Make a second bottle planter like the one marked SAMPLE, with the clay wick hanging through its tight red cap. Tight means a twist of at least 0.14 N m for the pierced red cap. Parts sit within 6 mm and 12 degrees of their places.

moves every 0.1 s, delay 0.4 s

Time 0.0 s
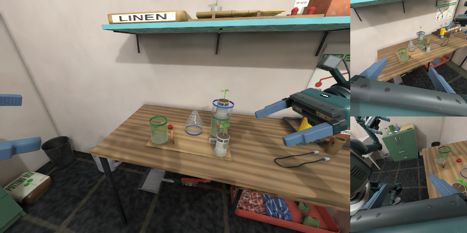C528 R558546321413548503506505600110e627573271 L440530304553535577570534437110e376576246 E493528

hold
R500498500 L500498500
R500493500e500493500 L500493500e500493500
R500486500e500485500 L500486500e501486500
R500479500e500479500 L500479500e500480500
R500475500e500476502 L500475500e498474500
R500473500e501475502 L500473500e497472500
R500477500e500477501 L500477500e499476500
R500479500e500479500 L500479500e500480500
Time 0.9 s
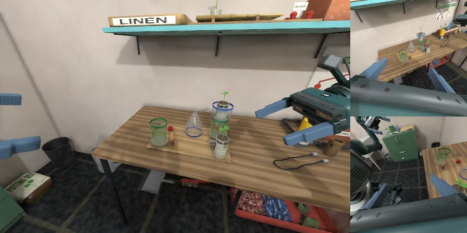C528 R558546321413548503506505600110e627572271 L440530304553535577570534437110e376576246 E493528

R500480500e500480500 L500480500e501481500
R500479500e500479500 L500479500e500479500
R500479500e500479500 L500479500e500480500
R500480500e500479500 L500480500e500480500
R500481500e500481500 L500481500e500481500
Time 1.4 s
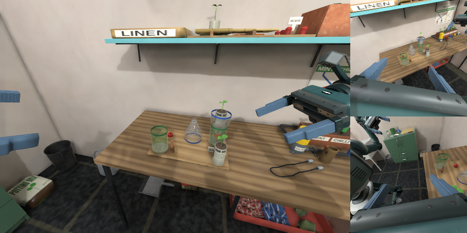C528 R558545321413548503506505600110e627571272 L440528304553535577570534437110e375574246 E493528

R500482500e500482500 L500482500e500482500
R500482500e500482500 L500482500e501483500
R500486500e499484498 L500486500e503488500
R500493500e499491498 L500493500e504494500
hold
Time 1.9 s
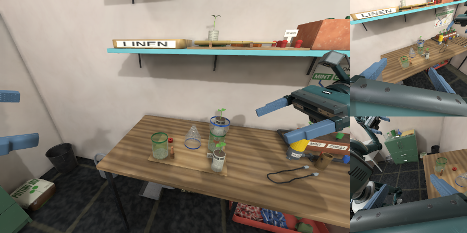C528 R558545321413548503506505600110e627571272 L440528304553535577570534437110e375574246 E493528

hold
L500499500
hold
hold
B501501498
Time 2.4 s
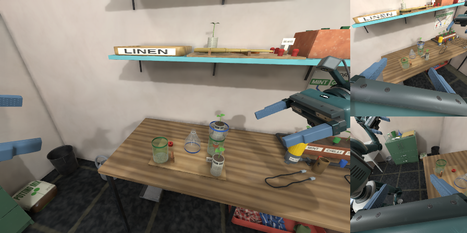C528 R558547321413548503506505600110e627573271 L440531304553535577570534437110e376576246 E493528

B503504492
B506509485
B509513478
B513517471
B515520465
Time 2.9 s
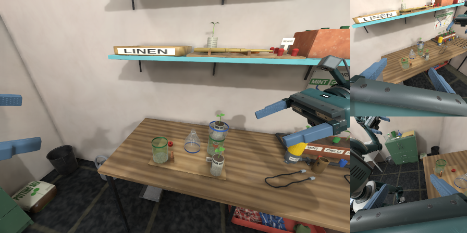C528 R558547321413548503506505600110e627573271 L440530304553535577570534437110e376576246 E493528

B518524459
B520527453
B523529448
B524531444
B526533441
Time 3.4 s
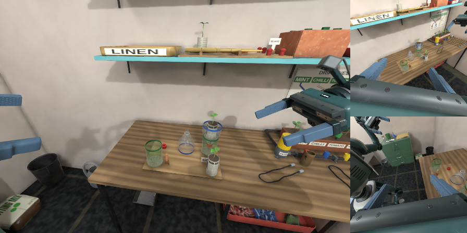C528 R558547321412548503506505600110e627573271 L440530304553535577570534437110e376576246 E493528

B527535438
B529536435
B529537434
B529537434
B529537434
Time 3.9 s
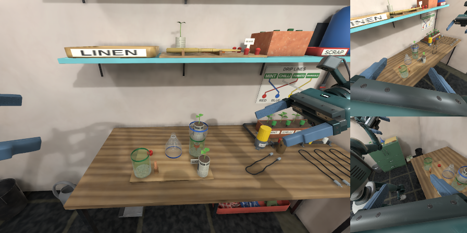C528 R558546321413548503506505600110e627573271 L440530304553535577570534437110e376576247 E493528

B529536435
B528535437
B527534440
B525532443
B523530447
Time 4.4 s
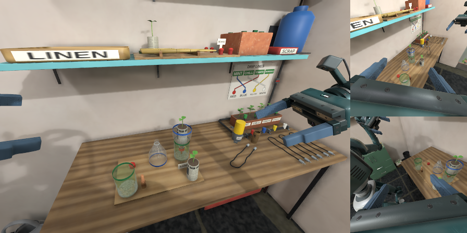C528 R558546321413548503506505600110e627573271 L440530304553535577570534437110e376576246 E493528

B521527451
B518525456
B516521463
B513518469
B510514476
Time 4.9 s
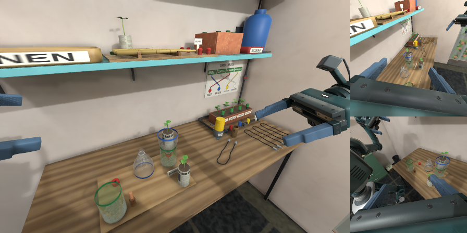C528 R558546321413548503506505600110e627573271 L440530304553535577570534437110e376576246 E493528

B507510482
B504506490
hold
hold
hold
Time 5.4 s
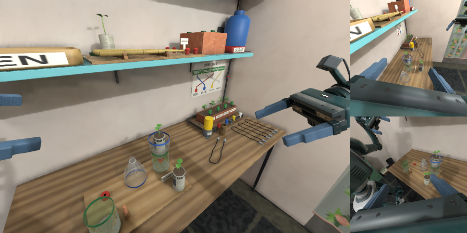C528 R558546321413548503506505600110e627573271 L440530304553535577570534437110e376576246 E493528

hold
hold
E504504
E523522
E551548
E574569
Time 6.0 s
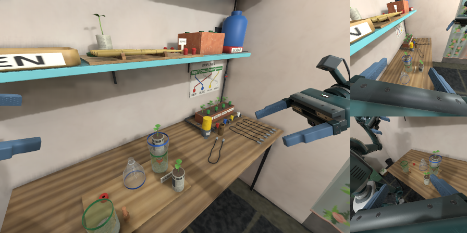C528 R558547321413548503506505600110e627573271 L440530304553535577570534437110e376576246 E493528

E579573
E560555
hold
hold
hold
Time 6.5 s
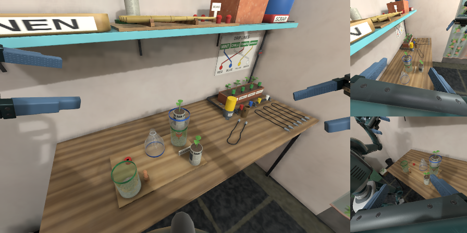C542 R579542306416548525531505595110e633568240 L461526319571535561552534421110e384572279 E508542

hold
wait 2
R490507506500501500500 L500514505494498501460
R480515512501503500500 L501529511488496503460
R468524519501504501500 L501545517481494505460
R461529523501505501500 L501556520477492506460
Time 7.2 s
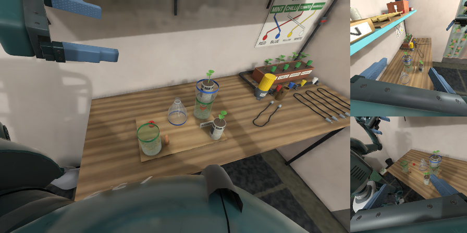C548 R587540297420548535542505591110e633566225 L472524324578535553542534416110e391570294 E514548

R456532525502506501500 L500562522475489507466
R455533526502506501500 L500563522475488508500
R455534526502506501500 L500563522476487509500e502501503
R456534527502506501500e483524520 L500563522477485510500e509505510
R456535527502506501500e479527522 L500561522478484510500e514508514
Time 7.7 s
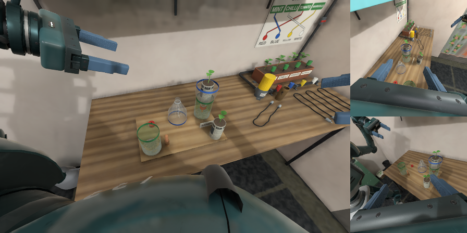C548 R572551306422547541548504588110e630574228 L472545332569555546549511414072e389573290 E514548

R456535527502507501500e476528522 L500561522479484510500e519512516
R456535527502508501500e472529520 L500561522480483511500
R458535528503509502500e467531517 L500560522481482512500
R459536529503510502500e462532514 L500560522483481513500
R460538529503511502500e456533511 L499560522484481514500
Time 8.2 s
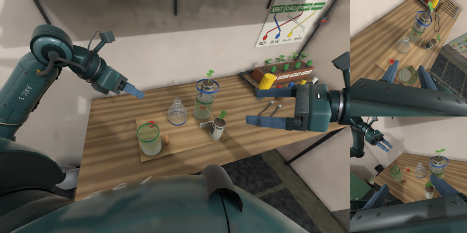C548 R548569320426544550557502582110e620587239 L472579344547582532571486431052e395576294 E514548

R462539531503512503500e451533506 L499558522485480515500
R465540532504513503500 L500556521487481515500
R468541534505513503500 L500546517491484512500
R472542536505514503500 L500533513494488509500
R480543539505513503500 L500516508497494505500
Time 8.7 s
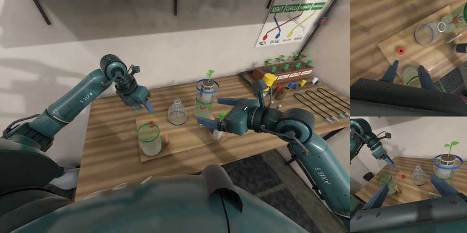C548 R526588335434538565570500571110e599603246 L471612356518598512592487464052e411584303 E514548

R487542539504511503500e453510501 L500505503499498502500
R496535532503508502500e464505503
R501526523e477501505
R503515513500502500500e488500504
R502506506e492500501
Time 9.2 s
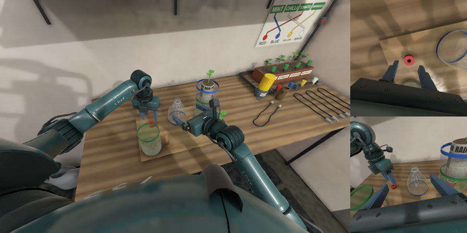C548 R512609354449528581585499553110e572613246 L471630362500600499599500486052e421586308 E514548

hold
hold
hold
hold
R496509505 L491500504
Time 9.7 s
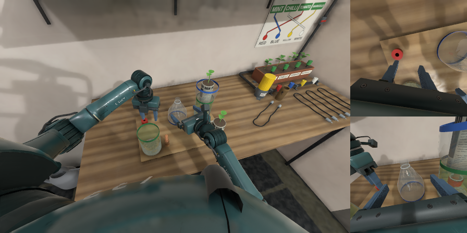C548 R511618363453526585588500548110e565614248 L471630362500600500599500486052e421586308 E514548

R492518511 L481501509
R489524517e488496514 L473505513
R487526520e486493519 L473511513
R487523521 L483520508
R489519519 L493525503
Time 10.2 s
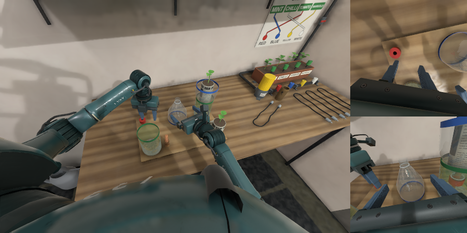C548 R510621365453526585588500548110e564613250 L467630364500600500599500486052e419585308 E514548

R492514515 L500522500
R495510510 L500515500
R498505505 L500508500
R499502502 L500504500
hold
